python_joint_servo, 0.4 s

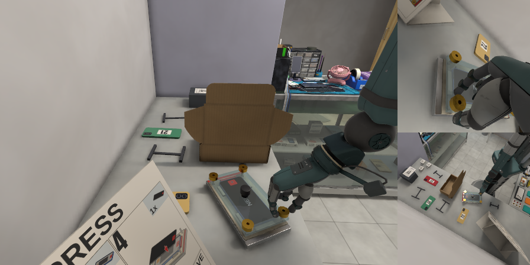R joints -34 33 141 -30 0, 387 241 53, 0 0 -100, 83 56 0, 12, tips 6 28 124, 25 65 126, 6 45 71. Torso joints 722. Base. Camera 291 636 452, 59 -64 -49, -73 -68 1
arm.servo_j([-0.597, 0.575, 2.455, -0.531, 0.000])
arm.gripper.move(0.012)
arm.move_thumb(0.006, 0.028, 0.124)
arm.move_index(0.025, 0.065, 0.126)
arm.move_middle(0.006, 0.045, 0.071)
torso.move(0.722)
base.move(0.000, 0.000, 0.000)

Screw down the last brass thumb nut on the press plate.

arm.servo_j([-0.596, 0.575, 2.455, -0.531, -0.001])
arm.gripper.move(0.003)
arm.move_thumb(0.001, 0.035, 0.124)
arm.move_index(0.030, 0.058, 0.125)
